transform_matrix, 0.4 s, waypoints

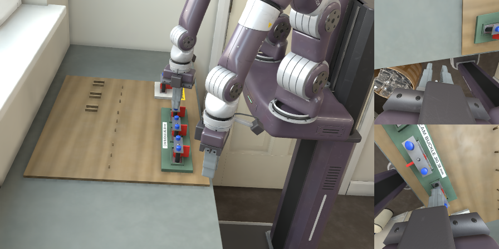R 353 -47 87, 0 0 -100, 96 -27 0, 0. L 289 367 146, 0 -1 -100, -34 -94 0, 24. Base. Camera 448 1184 759, -9 -85 -52, -99 5 11
right matrix: 0.266 0.964 -0.002 0.353 0.964 -0.266 0.001 -0.047 0.000 -0.002 -1.000 0.087; gripper: 0.000
left matrix: 0.942 -0.337 0.003 0.289 -0.337 -0.942 -0.006 0.367 0.005 0.004 -1.000 0.146; gripper: 0.024
base: 0.000 0.000 0.000

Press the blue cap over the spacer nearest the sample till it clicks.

right matrix: 0.266 0.964 -0.009 0.354 0.964 -0.266 -0.002 -0.071 -0.004 -0.008 -1.000 0.099
left matrix: 0.942 -0.337 0.001 0.292 -0.336 -0.942 -0.004 0.367 0.002 0.004 -1.000 0.145
